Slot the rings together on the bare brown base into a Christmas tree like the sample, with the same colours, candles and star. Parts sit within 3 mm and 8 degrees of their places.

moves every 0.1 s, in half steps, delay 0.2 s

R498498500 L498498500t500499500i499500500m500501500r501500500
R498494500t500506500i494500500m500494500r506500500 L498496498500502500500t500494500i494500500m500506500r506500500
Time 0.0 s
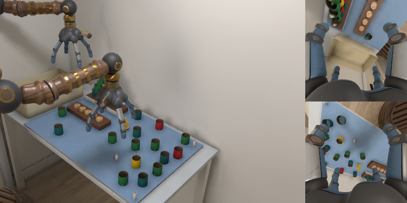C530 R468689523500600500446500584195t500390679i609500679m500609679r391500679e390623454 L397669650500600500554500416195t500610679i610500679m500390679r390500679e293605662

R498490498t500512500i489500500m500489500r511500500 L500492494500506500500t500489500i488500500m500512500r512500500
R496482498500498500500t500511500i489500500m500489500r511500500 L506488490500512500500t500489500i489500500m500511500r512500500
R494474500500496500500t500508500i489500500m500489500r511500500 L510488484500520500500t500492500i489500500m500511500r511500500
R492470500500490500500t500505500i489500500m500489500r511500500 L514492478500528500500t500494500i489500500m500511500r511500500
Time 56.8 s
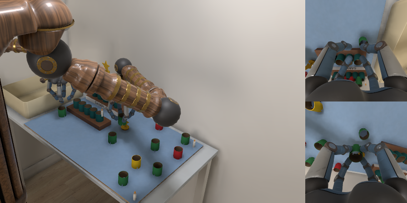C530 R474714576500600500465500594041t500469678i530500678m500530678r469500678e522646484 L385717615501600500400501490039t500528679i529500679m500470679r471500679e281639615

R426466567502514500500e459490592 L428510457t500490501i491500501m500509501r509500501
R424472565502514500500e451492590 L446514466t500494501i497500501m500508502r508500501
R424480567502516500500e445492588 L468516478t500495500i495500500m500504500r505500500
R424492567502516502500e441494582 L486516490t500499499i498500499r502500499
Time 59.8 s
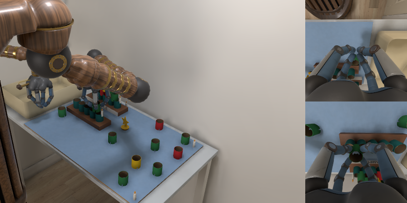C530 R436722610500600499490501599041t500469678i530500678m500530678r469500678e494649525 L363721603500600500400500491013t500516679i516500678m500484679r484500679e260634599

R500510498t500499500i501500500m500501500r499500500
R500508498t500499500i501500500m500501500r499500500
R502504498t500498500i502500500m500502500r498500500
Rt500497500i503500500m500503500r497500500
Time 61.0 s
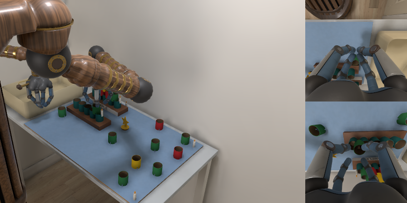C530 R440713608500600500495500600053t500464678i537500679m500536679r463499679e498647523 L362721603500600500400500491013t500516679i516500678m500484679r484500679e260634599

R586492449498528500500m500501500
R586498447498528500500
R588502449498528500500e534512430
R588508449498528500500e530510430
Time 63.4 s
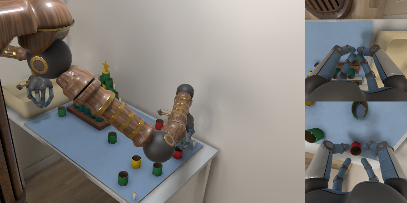C530 R549731546500600500591500540056t500462679i537500679m500538679r463499679e517659446 L363721602500600500400500490013t500516679i516500678m500484679r484500679e260634599

R498502498
hold
hold
hold
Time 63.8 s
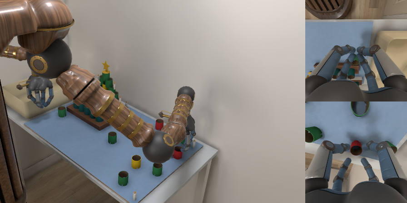C530 R550732545500600500591500540056t500462679i537500679m500538679r463499679e516660446 L363721602500600500400500491013t500516679i516500678m500484679r484500679e260634599

R500510498500502500500
R498522498500504500500
R498528500
R500526500t500502500i497500500m500498500r502501500
R500524498t500505500i495500500m500495500r505501500
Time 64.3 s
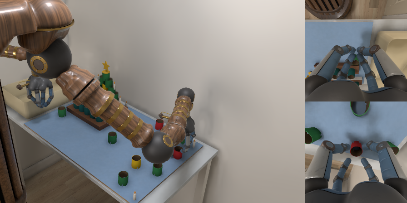C530 R550736545500600500592500539056t500462679i537500679m500538679r463499679e515661447 L363721602500600500400500491013t500516679i516500678m500484679r484500679e260634599

R498520498i495500500
R498514498t500505500i496500500m500495500r505500500
R500506498t500502499i496500498m500497499r503500499
Rt500505498i492500497m500493497r507500497
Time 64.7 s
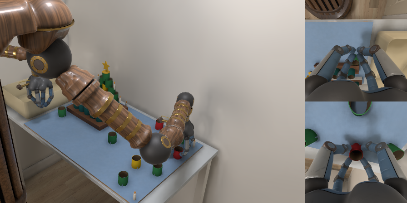C530 R550741545500600500592500539047t500467679i533500679m500534679r467500679e513663448 L363721602500600500400500491013t500516679i516500678m500484679r484500679e260634599

Ri492500497m500493497r507500497
hold
R498496498i494500498
R498484498m500495498
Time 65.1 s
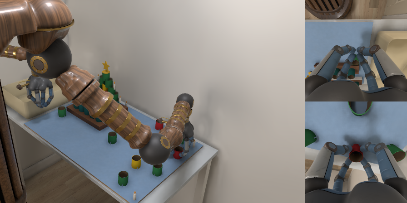C530 R550742545500600500592500539042t500469678i530500678m500531678r469500678e513663448 L363721602500600500400500491013t500516679i516500678m500484679r484500679e260634599

R496468500e512488500
R484442508500496500500e518480500
R468424518500490500500e520478506
R448424530500484500500e518480516
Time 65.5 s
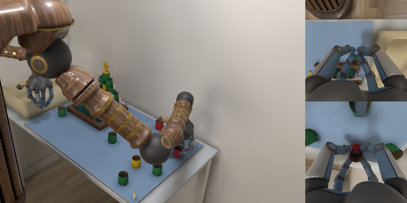C530 R550738545500600500592500539042t500470678i530500678m500531678r469500678e514662447 L363721602500600500400500491013t500516679i516500678m500484679r484500679e260634599

R430434540500478502500e516484528
R418444545500474502500e512486538
R416454547500474500500e510488546
R412462549500474502500e508490552
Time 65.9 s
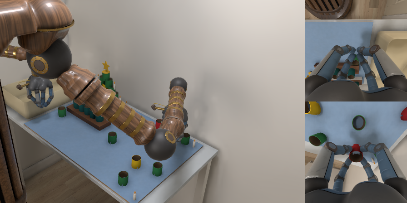C530 R539723552500600500587499549042t500470678i530500678m500531678r469500678e518658449 L363721602500600500400500490013t500516679i516500678m500484679r484500679e260634599

R410466549498474502500e508490558
R410468551500474500500e506490562
R410470551500474502500e502490564
R410472551500474502500e502484568
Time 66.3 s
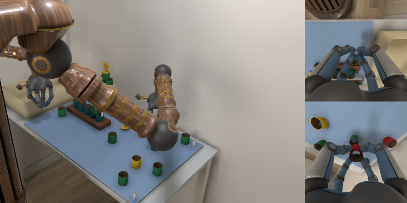C530 R517713564501600500574500568042t500470678i530500678m500531678r469500678e520655463 L363721603500600500400500491013t500516679i516500678m500484679r484500679e260635599

R410474551500474500500e513460572
R408478551500474500500e511458576
R408478551502476502500e497474578
R408480551502476502500e485488578
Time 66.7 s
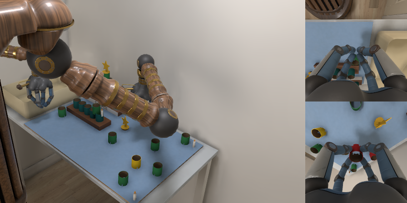C530 R500708575501600499561500579042t500470678i530500678m500531678r469500678e521650474 L363721603500600500400500491013t500516679i516500678m500484679r484500679e260634599

R410482551502474502500e477488582
R408484551500474502500e473486584
R408486551500474500500e469486584
R408488551502474500500e463486582
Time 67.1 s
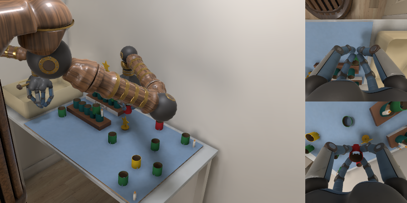C530 R477703589500600500542500591042t500470678i530500678m500531678r469500678e518645497 L363721603500600500400500491013t500516679i516500678m500484679r484500679e260634599

R408490551502474502500e459484580
R410494551502474502500e455484580
R410498551502474500500e451484578
R408504549502472500500e445486576
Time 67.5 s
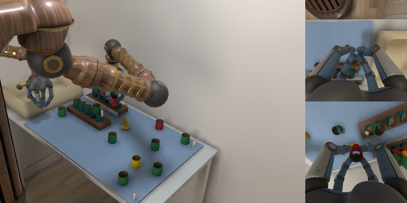C530 R456701601500600499523501597042t500470678i530500678m500531678r469500678e509641515 L362721603500600500400500491013t500516679i516500678m500484679r484500679e260634599

R410510549502472502500e441488572
R416524545502472502500e440494562
R426538539502474500500e440500552
R450552526502484500500e454512530
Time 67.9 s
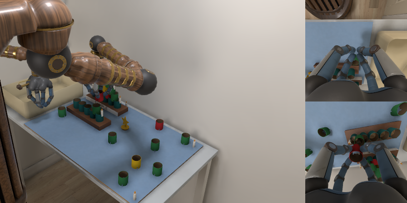C530 R436703613500600499502501600042t500470678i530500678m500531678r469500678e496638531 L362721603500600500400500491013t500516679i516500678m500484679r484500679e260634599

R476558512502492502500e470520510
R494546502e486518498
R500528498
R502512496
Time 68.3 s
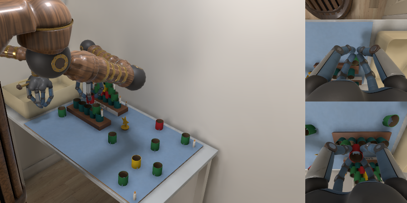C530 R426714618500600499490501600042t500470678i530500678m500531678r469500678e489641535 L362721603500600500400500491013t500516679i516500678m500484679r484500679e260634600

hold
hold
R500500498
hold
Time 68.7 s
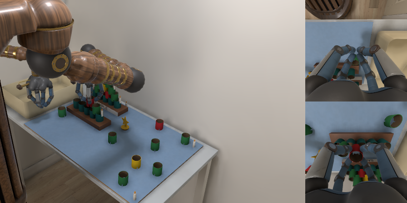C530 R426717618500600500491500600042t500470678i530500678m500531678r469500678e489642535 L363721603500600500400500491013t500516679i516500678m500484679r484500679e260634599

hold
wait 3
R502496496
hold
hold
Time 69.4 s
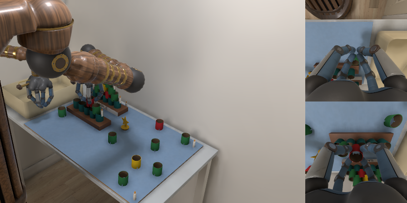C530 R426717618500600500491500600042t500470678i530500678m500531678r469500678e489642534 L363721603500600500400500491013t500516679i516500678m500484679r484500679e260634599

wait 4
Ri494499497m499495498
hold
R500502496
R500510496
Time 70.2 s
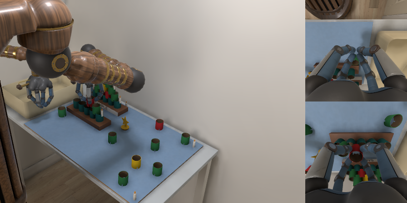C530 R426717618500600500491500600042t500470678i530500678m500531678r469500678e489642534 L363721603500600500400500491013t500516679i516500678m500484679r484500679e260634599

R500516498
R500516498500498498500
R500514498
R500514498500500500500
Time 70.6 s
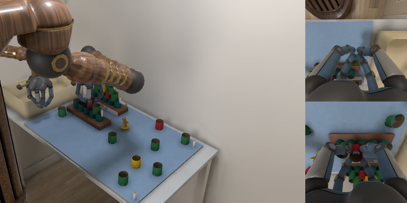C530 R426720618500600499490501600042t500470678i530500678m500531678r469500678e488643534 L363721603500600500400500491013t500516679i516500678m500484679r484500679e260634599

R500512498t500502499i497500499m500498499r503500499
R502512496t500501500i499500500m500499500r501500500
R500510496t500499500i501500500m500501500r499500500
R500506496t500498500i502500500m500502500r498500500
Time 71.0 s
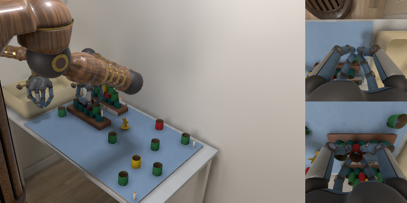C530 R426723618500600499490501600042t500469678i530500678m500531678r469500678e487645534 L363721603500600500400500491013t500516679i516500678m500484679r484500679e260634599

R500502498t500498500i502500500m500502500r498500500
Rt500497500i503500500m500503500r497500500
R500492498t500497500i503500500
R500478496t500497500i503500500m500502500r497500500
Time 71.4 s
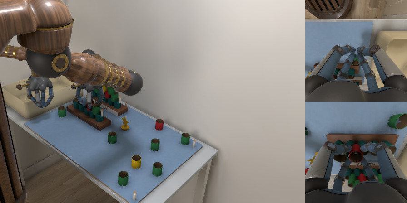C530 R426725618500600499490501600047t500467678i533500678m500534678r466500678e486645534 L363721603500600500400500491013t500516679i516500678m500484679r484500679e260634599

R506460496500498500500i503500500m500502500e512480506
R520440494500494500500e524468504
R540434492502486498500t500499501m500502501
R562450490502474498500
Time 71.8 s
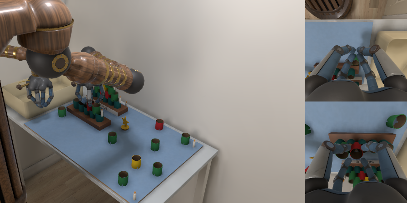C530 R427719618500600499489501599052t500464678i536500678m500536678r464500678e488643534 L363721603500600500400500491013t500516679i516500678m500484679r484500679e260635599

R580472487500468496500t500499500i501500500r499500500
R588488487500466496500
R592498487502466496500e548478468
R592504487502468494500e546478466
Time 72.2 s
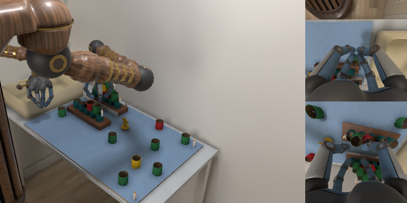C530 R445709616503600501466500594055t500463679i537500678m500537679r463500678e501636528 L363721603500600500400500491013t500516679i516500678m500484679r484500679e260634599

R594508485500468494500e540482466
R594512485500468496500e538486464
R594514485500468496500e536486464
R594518485500468494500e532488466
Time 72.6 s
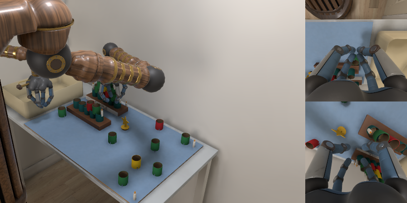C530 R465711614506600503443500582055t500462679i537500678m500537679r463500678e511632519 L362721603500600500400500491013t500516679i516500678m500484679r484500679e260634599

R594518487500470494500e530488466
R594520485500470494500e526490468
R594522487500468494500e524490468
R592524487500468494500e522488470
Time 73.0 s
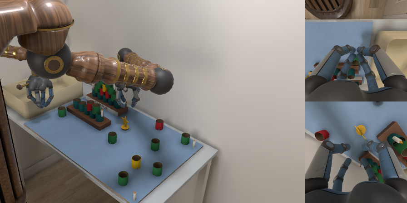C530 R486716611508600505425503566055t500462679i537500678m500537679r463500678e518630511 L363721603500600500400500491013t500516679i516500678m500484679r484500679e260634599

R592524485500470494500
R590526485500468494500
R588528487500468492500
R584528487500468492500
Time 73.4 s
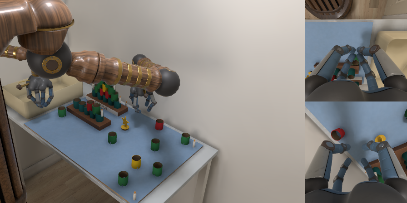C530 R504721609511599507413506549055t500462679i537500678m500537679r463500678e522628506 L363721603500600500400500491013t500516679i516500678m500484679r484500679e260634599

R574528489500470494500e508496488
R560526488500476494500
R542522492500484494500
R524520494500492498500
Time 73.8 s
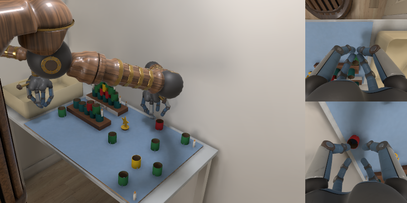C530 R523729606514599509404511525055t500462679i537500678m500537679r463500678e525628501 L363721603500600500400500491013t500516679i516500678m500484679r484500679e260634599

R510514496
R502506496
R498500498500500498500
hold
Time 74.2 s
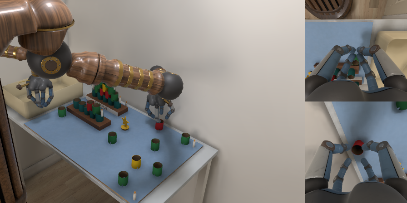C530 R527732606514599509403512521055t500462679i537500678m500537679r463500678e525629500 L363721603500600500400500491013t500516679i516500678m500484679r484500679e260634599

hold
R500498496
hold
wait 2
R500510496
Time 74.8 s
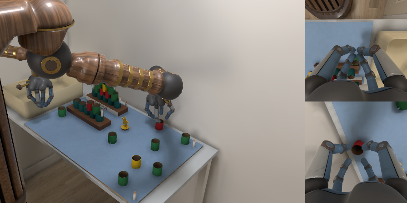C530 R527732606515598509403513521055t500462679i537500678m500537679r463500678e525629500 L363721603500600500400500491013t500516679i516500678m500484679r484500679e260634599

R502522496
R502532496
R502534498t500502500i498500500m500497500r502500500
R500530498t500504500i496500500m500495500r504500500
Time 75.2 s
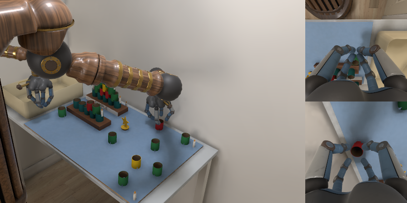C530 R527735606515599509403512521055t500462679i537500678m500537679r463500678e524630501 L363721603500600500400500491013t500516679i516500678m500484679r484500679e260634599

R500522496t500504501m500495500
R500512496t500504500i496500500m500496499r504500500
R500504498t500501500i499500500r501500500
R500500498t500504498i494500498m500493497r506500498
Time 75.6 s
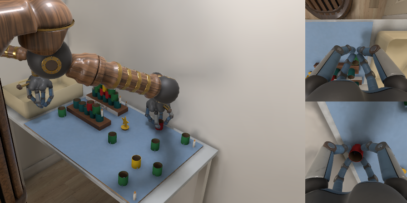C530 R527742605515599509403512521046t500467679i533500678m500532679r467500678e521634502 L363721603500600500400500491013t500516679i516500678m500484679r484500679e260634599

Rt500505497i493500497m500492497r507500497
Rt500505498
Ri495500498
R500486498e502488504
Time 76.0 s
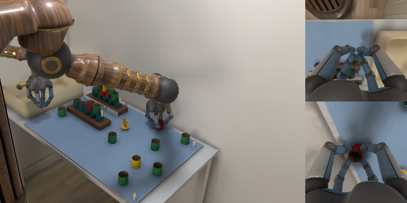C530 R527742606515598509403513521042t500469678i531500678m500530678r469500678e521635502 L363721603500600500400500491013t500516679i516500678m500484679r484500679e260634599

R498468498
R490444500500502500500
R476428500500508502500
R454422506500516502500e508468512
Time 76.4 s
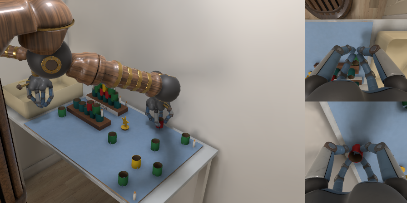C530 R526736606515598509403513522042t500469678i531500678m500530678r469500678e523631501 L363721603500600500400500491013t500516679i516500678m500484679r484500679e260634599

R436430510500524502500e500472526
R422440513498528502500
R416448515498528504500
R412458515498528504500
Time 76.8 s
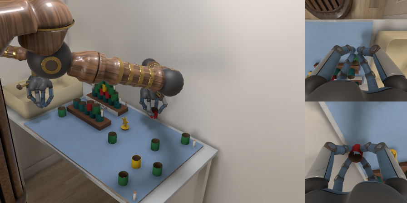C530 R513720608515599507408511538042t500469678i531500678m500530678r469500678e524625504 L363721603500600500400500490013t500516679i516500678m500484679r484500679e260634599

R412462513498530502500e474496546
R410466513500528502500e472496550
R410468515500528502500e468498550
R408472515498528502500
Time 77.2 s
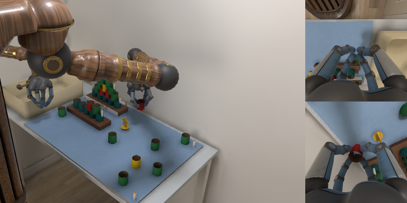C530 R494712612515599503418510557041t500469678i531500678m500530678r469500678e520624513 L363721603500600500400500491013t500516679i516500678m500484679r484500679e260634599

R408472515498528502500
R408476515500528500500
R408478515500530500500e452502556
R406480515500530500500e448502556
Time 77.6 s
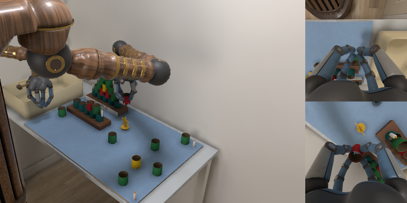C530 R476706615514599500431510572041t500469678i531500678m500530678r469500678e513625521 L362721603500600500400500491013t500516679i516500678m500484679r484500679e260634599

R406482515500528500500e446502554
R406486515500528500500e440504554
R408488515500528500500e438504552
R408492513500530500500e434506550
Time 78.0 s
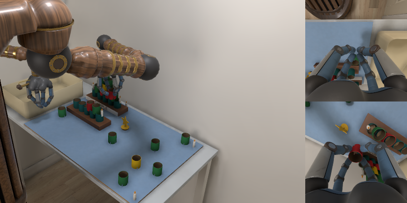C530 R455703619514599496449511585041t500469678i531500678m500530678r469500678e503625532 L363721603500600500400500491013t500516679i516500678m500484679r484500679e260634599

R408496515500530500500e430508548
R410504513500530498500e426508545
R412514513500530498500e422510543
R420528511500528498500
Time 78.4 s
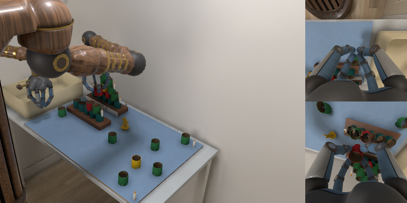C530 R432702624514599492473512596041t500469678i531500678m500530678r469500678e485627546 L363721603500600500400500490013t500516679i516500678m500484679r484500679e260634599

R434544510500524498500
R458552506500516500500
R480554500502506500500
R496540498
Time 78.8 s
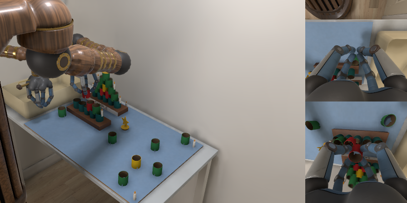C530 R417711626513598488491514599041t500469678i531500678m500530678r469500678e470631551 L362721603500600500400500490013t500516679i516500678m500484679r484500679e260635600

R500524496
R502508498
hold
hold
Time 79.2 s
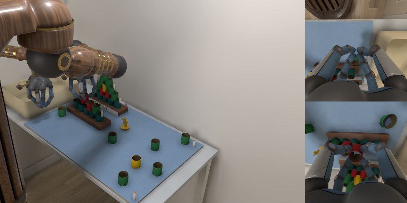C530 R416718626514598488491513599041t500469678i531500678m500530678r469500678e468634550 L363721603500600500400500491013t500516679i516500678m500484679r484500679e260635600

hold
hold
R502506498500502502500
R502514500502502502500
R500516498
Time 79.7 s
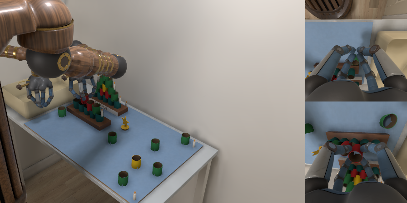C530 R416718626513598489491512599041t500469678i531500678m500530678r469500678e468634550 L362721603500600500400500490013t500516679i516500678m500484679r484500679e260635599

R500516496e492500504
R500514496
R500512498t500502499i496500499m499495498r503500499
R500514496t500501500i499500500m500498500r501500500
